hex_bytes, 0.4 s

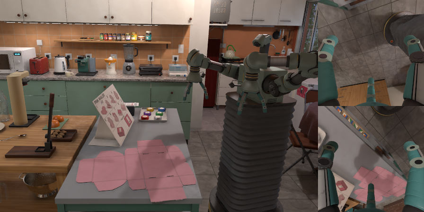R 218 438 1552, 0 100 0, 26 0 -96, 142, tips 0 -82 147, 71 41 147, -71 41 147. L 454 415 1257, 0 100 0, -27 0 96, 142, tips 0 82 147, 71 -41 147, -71 -41 147. Base. Camera 693, 1 31 95, 100 -2 0

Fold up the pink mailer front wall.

8077E07FE8008008000008008008008008008008008008007FB8217F38008008000008008008008008008008008008009059737EB
